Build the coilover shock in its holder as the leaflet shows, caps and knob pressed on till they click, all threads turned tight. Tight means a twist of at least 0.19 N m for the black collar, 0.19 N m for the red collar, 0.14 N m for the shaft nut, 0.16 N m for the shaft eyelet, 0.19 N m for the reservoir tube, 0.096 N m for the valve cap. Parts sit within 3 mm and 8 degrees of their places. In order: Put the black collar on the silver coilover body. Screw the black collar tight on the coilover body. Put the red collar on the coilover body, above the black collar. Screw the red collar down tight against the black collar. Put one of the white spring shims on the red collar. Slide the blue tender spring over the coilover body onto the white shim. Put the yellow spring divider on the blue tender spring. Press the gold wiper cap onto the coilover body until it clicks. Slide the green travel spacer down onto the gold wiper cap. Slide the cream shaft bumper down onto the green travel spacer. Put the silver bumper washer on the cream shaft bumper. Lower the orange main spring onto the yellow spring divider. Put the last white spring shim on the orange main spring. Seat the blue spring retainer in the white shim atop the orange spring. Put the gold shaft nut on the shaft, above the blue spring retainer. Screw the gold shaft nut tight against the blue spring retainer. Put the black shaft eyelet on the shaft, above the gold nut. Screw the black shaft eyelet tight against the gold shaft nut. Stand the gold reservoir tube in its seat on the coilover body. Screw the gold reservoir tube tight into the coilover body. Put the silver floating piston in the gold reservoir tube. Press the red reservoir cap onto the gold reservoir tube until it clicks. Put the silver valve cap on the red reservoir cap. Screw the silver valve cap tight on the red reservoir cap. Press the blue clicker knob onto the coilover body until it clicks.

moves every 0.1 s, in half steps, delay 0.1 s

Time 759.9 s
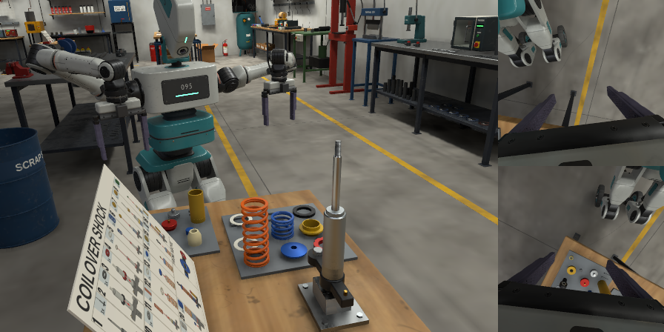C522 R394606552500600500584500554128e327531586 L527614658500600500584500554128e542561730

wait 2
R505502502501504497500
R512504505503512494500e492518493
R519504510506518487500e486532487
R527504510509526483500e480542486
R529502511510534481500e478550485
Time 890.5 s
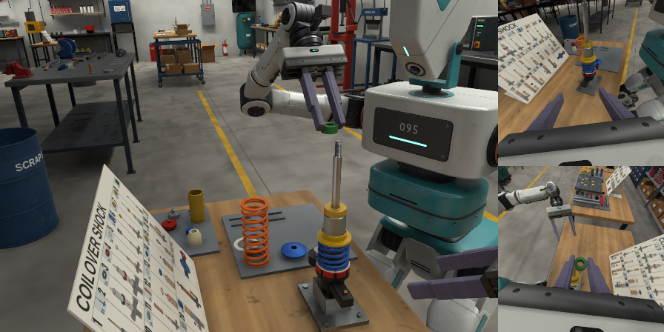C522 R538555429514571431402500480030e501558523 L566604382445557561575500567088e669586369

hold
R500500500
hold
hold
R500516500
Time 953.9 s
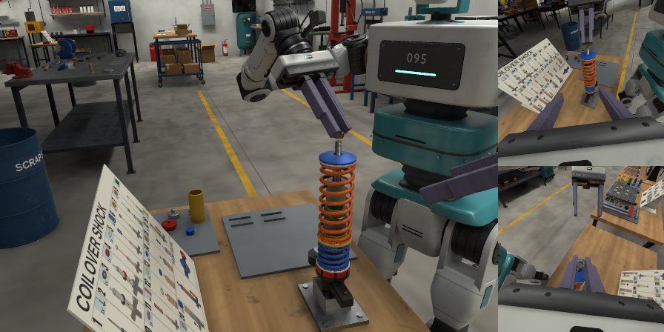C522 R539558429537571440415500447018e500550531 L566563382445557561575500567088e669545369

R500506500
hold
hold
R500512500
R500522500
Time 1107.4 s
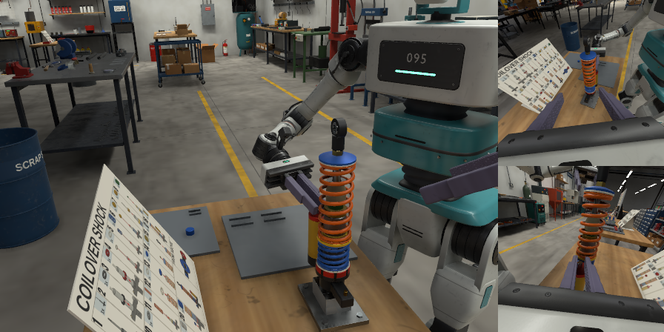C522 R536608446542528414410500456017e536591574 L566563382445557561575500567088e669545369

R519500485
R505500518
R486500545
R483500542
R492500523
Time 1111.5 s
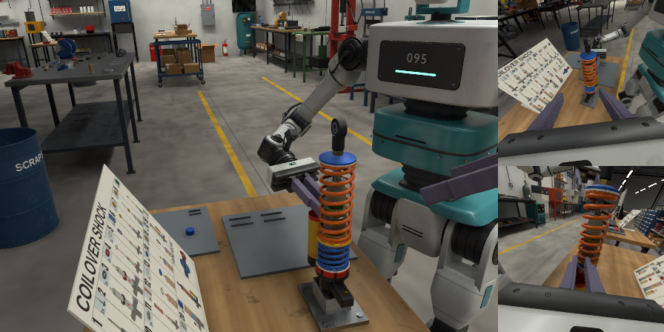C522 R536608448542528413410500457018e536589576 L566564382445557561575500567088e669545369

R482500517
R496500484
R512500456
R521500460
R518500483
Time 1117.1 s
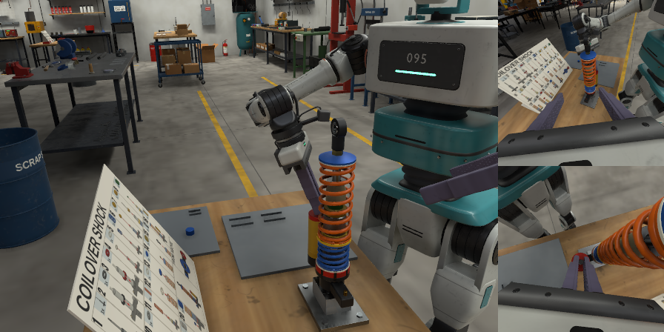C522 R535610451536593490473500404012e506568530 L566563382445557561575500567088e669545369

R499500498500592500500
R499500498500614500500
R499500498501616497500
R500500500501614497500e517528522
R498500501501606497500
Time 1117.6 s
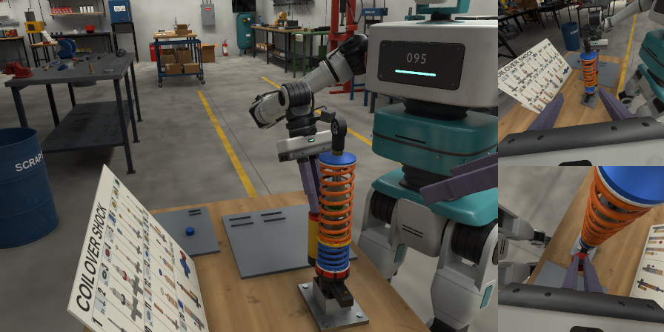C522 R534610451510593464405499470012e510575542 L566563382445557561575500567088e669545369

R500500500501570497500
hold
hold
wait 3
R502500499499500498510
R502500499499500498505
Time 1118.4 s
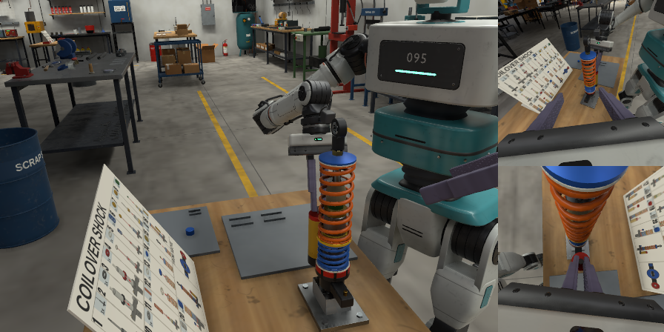C522 R534610451500593463400500501012e511577541 L566563382445557561575500567088e669545369

hold
hold
hold
hold
R498500501
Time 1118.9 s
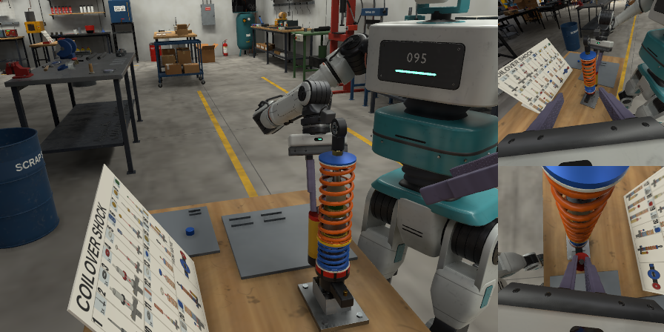C522 R534610451500593462400500500017e511577541 L566563382445557561575500567088e670545369

hold
R500500500500484500500
R502500499501450502500
R502500499501424502500
R503500498500414500500
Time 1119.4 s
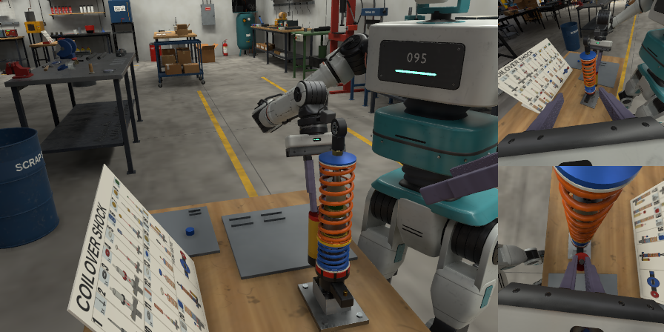C522 R534610451509593464403500476017e509574542 L566563382445557561575500567088e670545369

R503500501499412498500
R503500501499412498500e491486468
R501500502498412501500
R500498504498412501500
R500498504500430500483
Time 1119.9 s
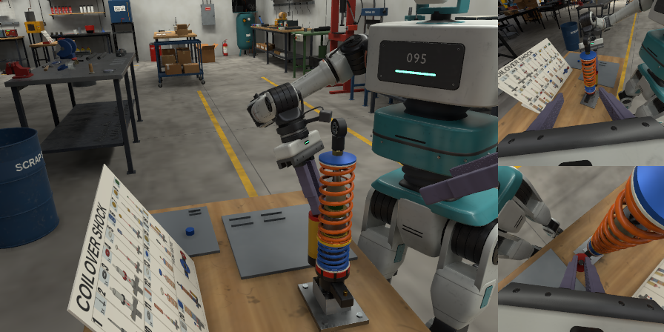C522 R535610451535593485460500408017e506569533 L566563382445557561574500567088e669545369

R499500503501464502500
hold
hold
hold
hold
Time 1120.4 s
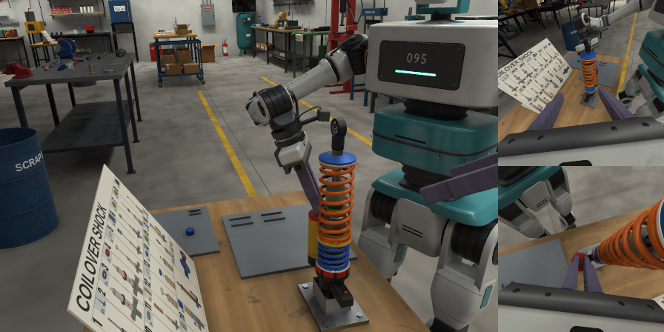C522 R535610451536593491476500403012e506567529 L566563382445557561575500567088e669545369

R500500500500522500500
R499500498500570500500
R499502498500604500500e510526566
R499502498499614498500
R499502498501616497500
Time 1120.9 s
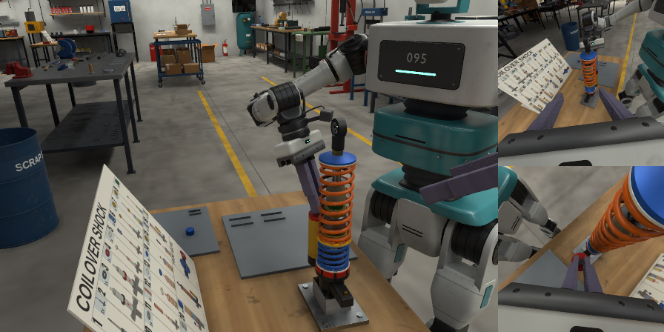C522 R534610451518593467414499449013e508572541 L566563382445557561575500567088e669545369

R497500499502614496500
R498500501501594497500e518528487
R500500500499550498500
R500500500501516497500
hold
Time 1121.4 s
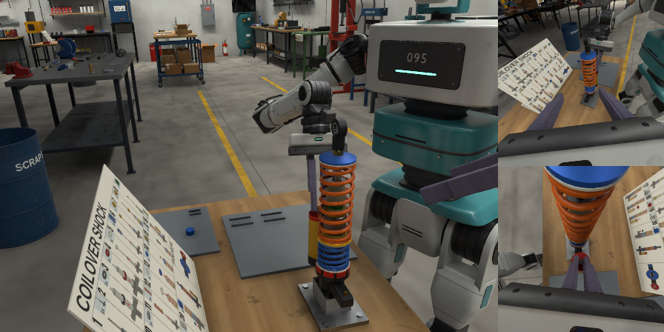C522 R534610451500593462400500501012e511577541 L566563382445557561575500567088e669545369

hold
R500500500500500500514
hold
hold
hold
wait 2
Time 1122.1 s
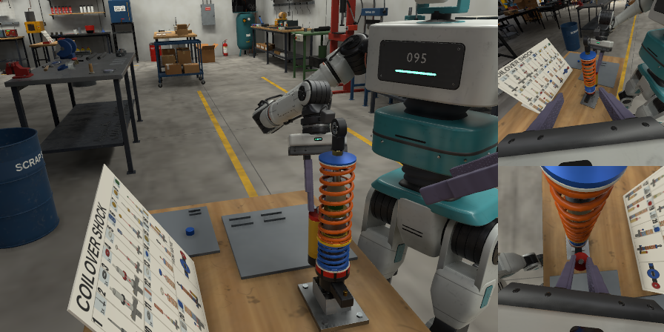C522 R534610451500593462400500501026e511577541 L566563382445557561575500567088e670545369

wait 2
R499488519
R495476540500500500503
R476478546
R454488545497500499509
R425502542497498499500
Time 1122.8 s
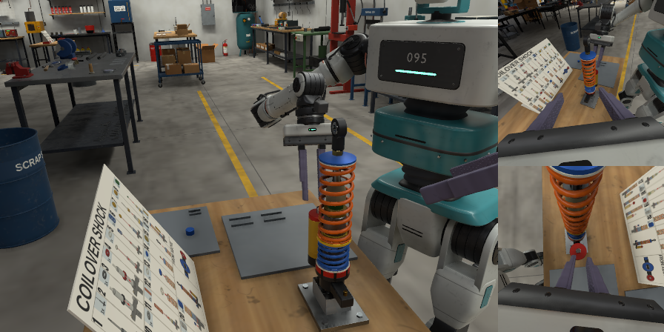C522 R528605460500592461400500501029e510573552 L566563382445557561575500567088e670545369

R403514544496500500513
R389524544496506500500
R383530546494514501500
R383538548491526500500
R384546550492538502500
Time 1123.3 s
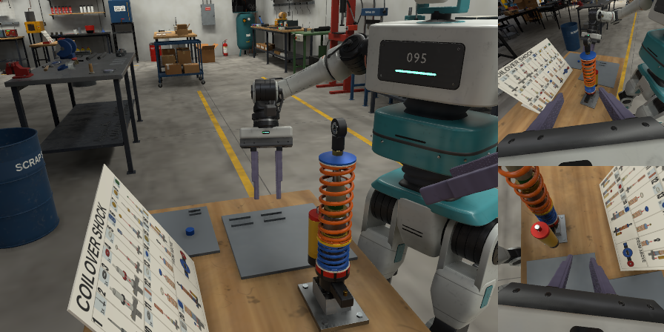C522 R499612472496590457401501511042e514566574 L566563382445557561574500567088e670545369

R388554550492548502500
R391560551490558503500
R394560556491560505500
R396554564492560507500
R406546577492556507500
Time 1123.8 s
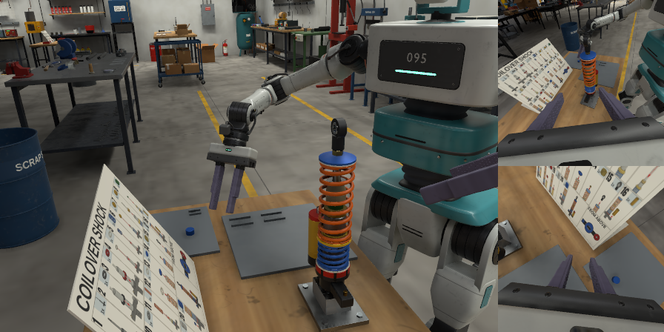C522 R468628488471586458419501558042e520565584 L566563382445557561575500567088e670545369

R415536590493550508500
R429526589495542507500
R441526579497534506500
R453538554498524504500
R461548529499516503500
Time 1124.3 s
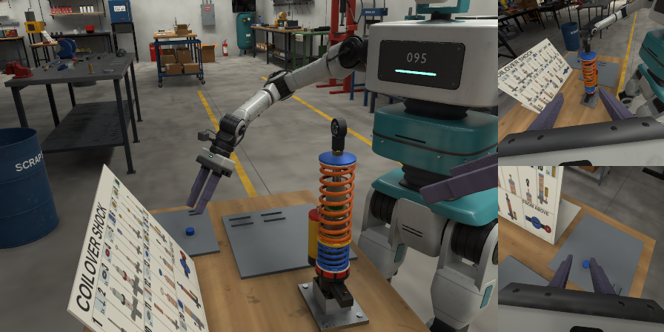C522 R449638510452582469446500584042e524563589 L566563382445557561575500567088e670545369

R474550508
R484544495
R492524493
hold
R500500500
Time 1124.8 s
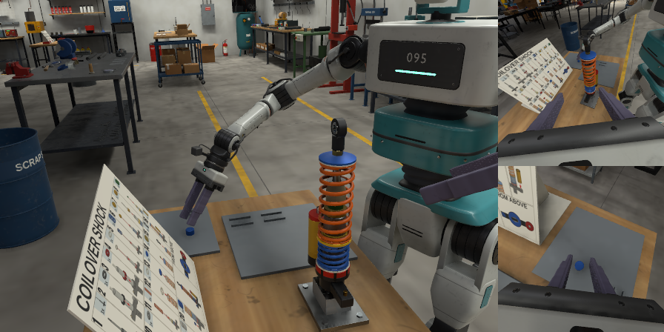C522 R445646509451582470447500585042e524570585 L566563382445557561575500567088e670545369

hold
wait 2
R501518497
R500536496
R498542497
R497536499
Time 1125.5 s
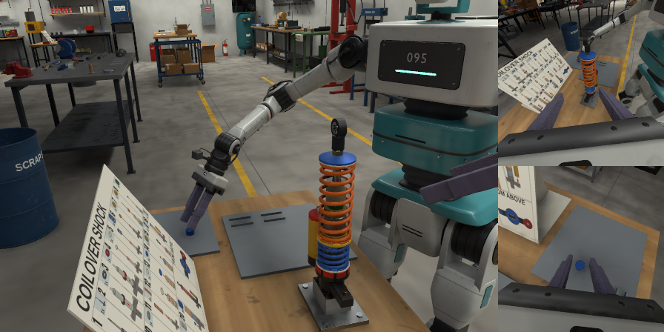C522 R445652509451582470447500585042e525573583 L566563382445557561575500567088e670545369

R500520500
hold
hold
R500500500500500500473
hold
hold
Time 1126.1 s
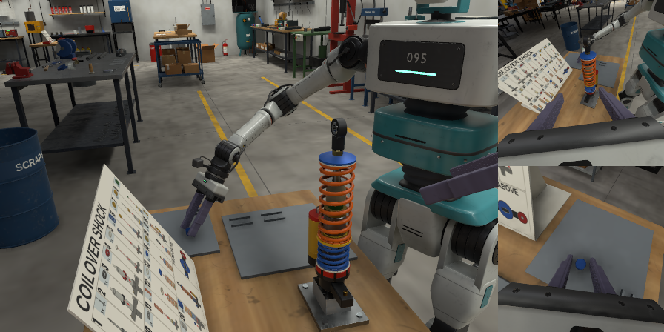C522 R445655509451582470447500585042e525575582 L566563382445557561575500567088e670545369

hold
hold
hold
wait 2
R502476499
R506454499
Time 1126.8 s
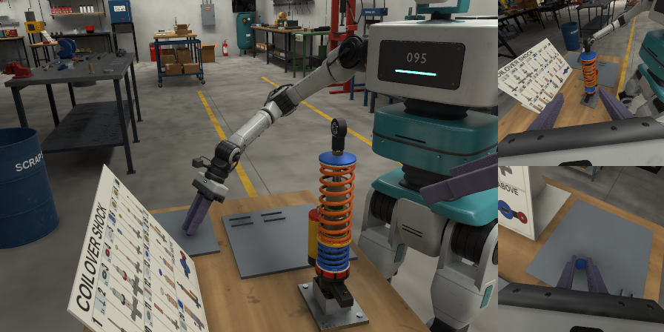C522 R445653509451582470447500585025e525574583 L566563382445557561575500567088e670545369

R520450495502500496500
R539460487504500491500
R563472478506500487500
R589486470511500482500
R607492465514498480500
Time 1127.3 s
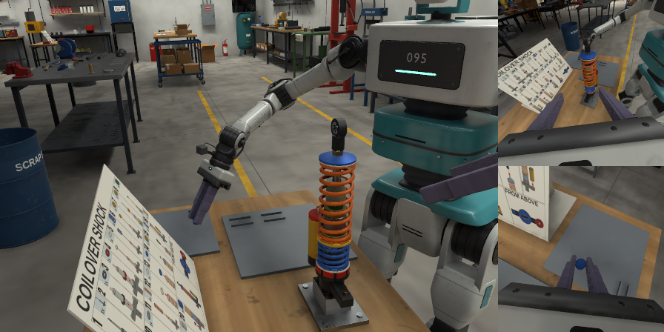C522 R460643504459587474447500585025e524570585 L566563382445557561575500567088e669545369

R616494462513498479500
R622496460514498476500e491520473
R626498463514498476500
R627500465513496479500
R627504465512494481500
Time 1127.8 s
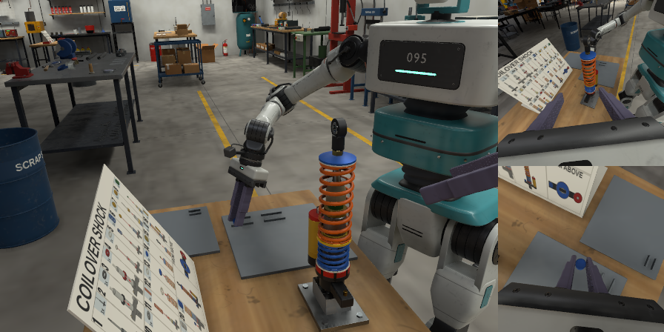C522 R493642494477596485446500584025e523576578 L566563382445557561575500567088e669545369

R628508466511494482500
R629508468509494483500
R627510469510492485500
R627512469511492487500
R622510463507492489500e499528434
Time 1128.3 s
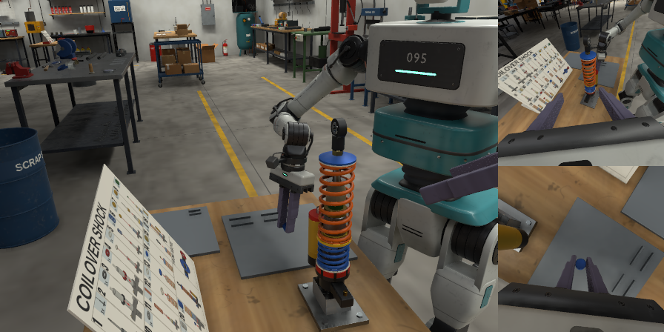C522 R528644486491599494440499580025e527589563 L566563382445557561575500567088e669545369

R613508456505490493500e476506426
R601502447502490496500e472498410
R591498434499492498500e477496396
R578492419497492502500e478486381
R567488407492492507500e481470368
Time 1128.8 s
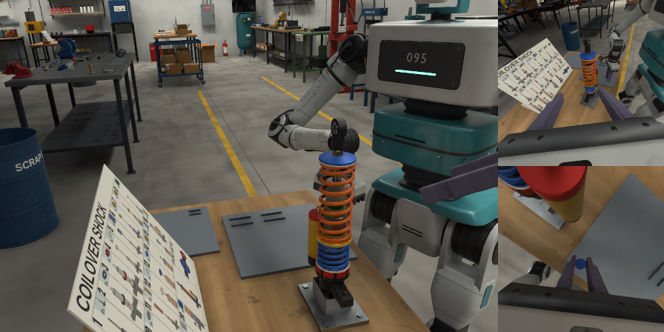C522 R553645472494600495434499575025e521589536 L566563382445557561575500567088e669545369

R554480396489494509500e484452362
R544476387486494512500e500450367
R535472383485496513500e518450377
R524470385484502516500e528454392
R500468394482516517500e528450408
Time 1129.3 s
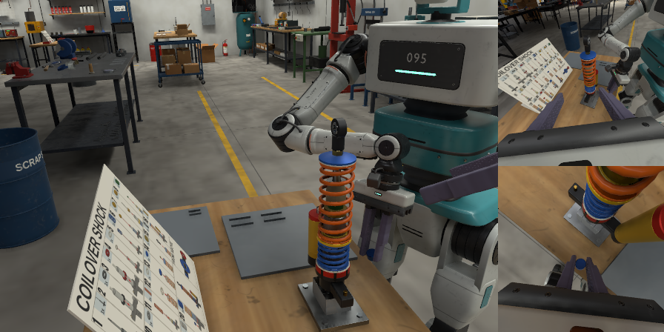C522 R566638439480596483432499573025e524576500 L566563382445557561575500567088e669545369

R475464408483530519500e525446422
R452462424484544521500e524444433
R437464437485554522500e528446440
R436472451489550520500e529460454
R444484463492538518500
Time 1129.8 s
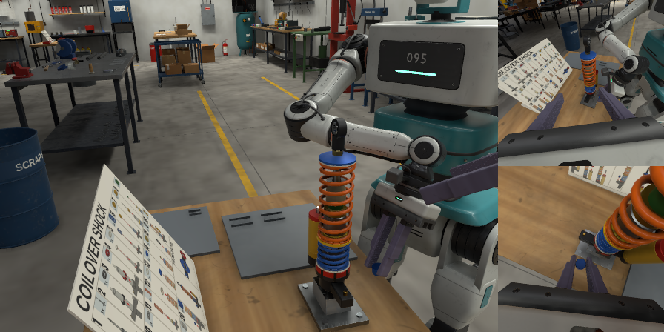C522 R555630420457589483463500593025e532562482 L566563382445557561575500567088e669545369

R455500477494522517500
R465512488495508515500
R481512495496500509500
R495504498
hold
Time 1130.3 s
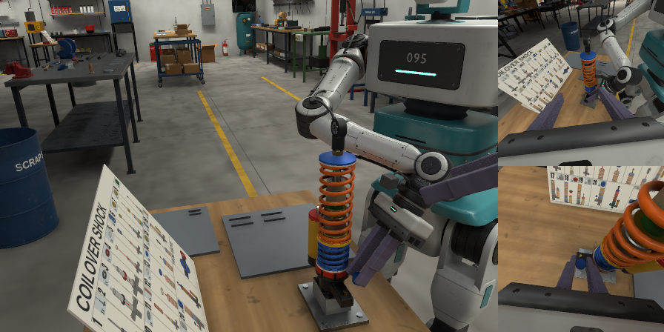C522 R546630415444582486476500597025e535562480 L566563382445557561575500567088e669545369

hold
hold
R486504496
R472508491
R467508491
R474506491
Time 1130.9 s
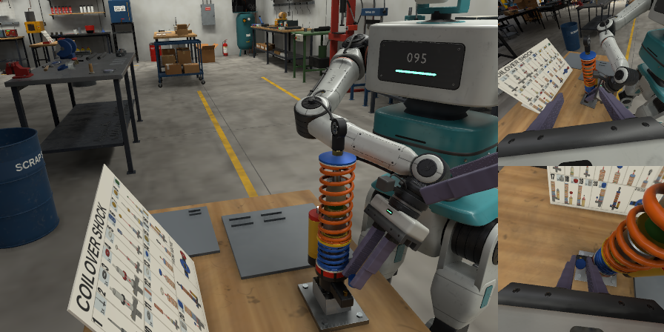C522 R542632414444582486476500597025e533562481 L566563382445557561575500567088e669545369

R484504495
hold
R500510500
R503520501
hold
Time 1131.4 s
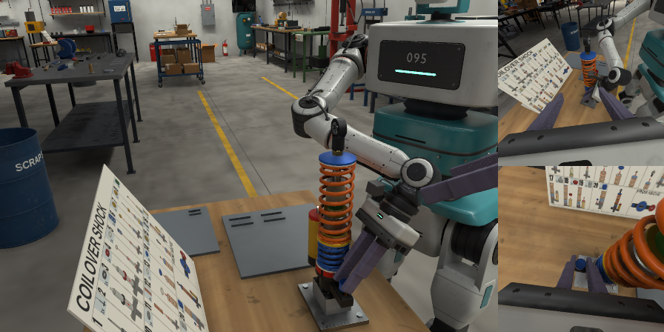C522 R539634413444582486476500597025e533563481 L566563382445557561575500567088e669545369

R500504500
hold
hold
R500504500
R500508500
R500506500
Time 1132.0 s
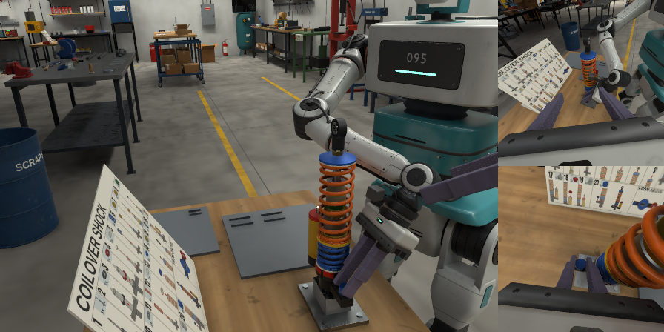C522 R539636413444582486476500597025e534563481 L566563382445557561575500567088e669545369

hold
hold
R500504500
R499508498
R499510498
R497514499
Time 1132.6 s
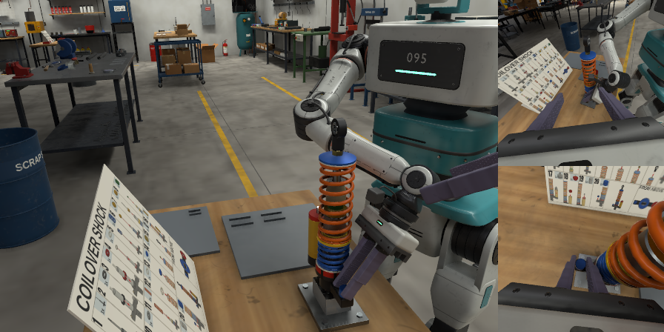C522 R539636413444582486476500597025e534564481 L566563382445557561575500567088e669545369

R497516499
R497520499
hold
hold
R497518499501500497500
